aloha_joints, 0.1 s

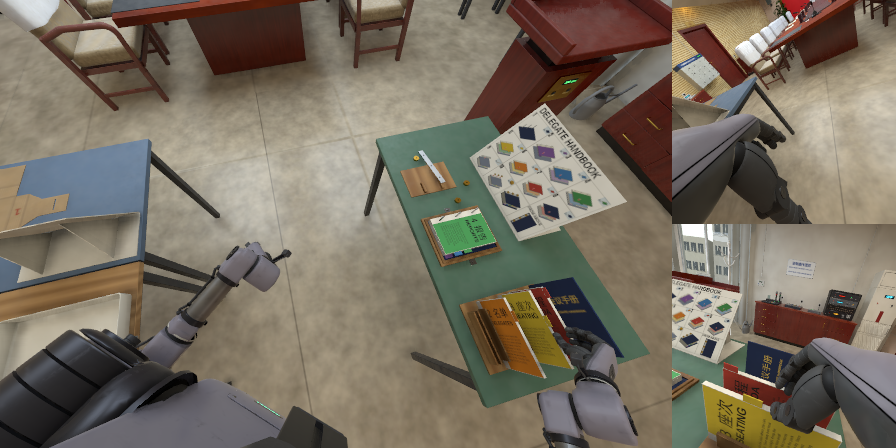R joints -24 50 98 -4 -31 98, 450 -549 182, 46 16 -87, 64 -75 20, 17, tips 15 31 124, 22 63 125, 5 63 125, -12 63 121, -32 64 110. L joints -25 21 122 162 86 -96, 290 339 75, 6 -2 -100, -31 -95 -1, 96, tips 15 12 123, 26 -105 124, 5 -106 125, -16 -106 122, -40 -102 103. Torso joints 590. Base. Camera 212 25 878, 35 17 -92, 43 -90 0
[-0.439, 0.365, 2.125, 2.834, 1.507, -1.683, 1.00, 0.015, 0.012, 0.123, 0.026, -0.105, 0.124, 0.005, -0.106, 0.125, -0.016, -0.106, 0.122, -0.040, -0.102, 0.103, -0.417, 0.867, 1.716, -0.065, -0.548, 1.712, 0.18, 0.015, 0.031, 0.124, 0.022, 0.063, 0.125, 0.005, 0.063, 0.125, -0.012, 0.063, 0.121, -0.032, 0.064, 0.110, 0.590, 0.000, 0.000, 0.000]

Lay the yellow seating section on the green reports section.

[-0.439, 0.365, 2.125, 2.834, 1.508, -1.683, 1.00, 0.015, 0.012, 0.123, 0.026, -0.105, 0.124, 0.005, -0.106, 0.125, -0.016, -0.106, 0.122, -0.040, -0.102, 0.103, -0.372, 0.803, 1.671, -0.044, -0.531, 1.627, 0.18, 0.015, 0.031, 0.124, 0.022, 0.063, 0.125, 0.005, 0.063, 0.125, -0.012, 0.063, 0.121, -0.031, 0.064, 0.110, 0.590, 0.000, 0.000, 0.000]
